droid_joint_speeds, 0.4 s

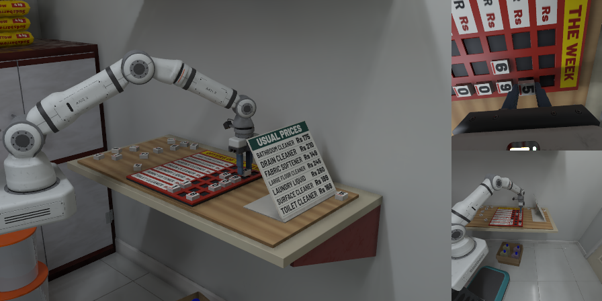R joints 16 56 63 0 60 -121, 729 -193 916, 1 -1 -100, 96 26 1, 33. Torso joints 526. Base. Camera -110 -1522 1501, 47 82 -31, 86 -50 -1

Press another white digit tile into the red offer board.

[0.00, 0.00, 0.01, 0.00, 0.00, 0.00, 0.78, 0.000, 0.000, 0.000, 0.000]
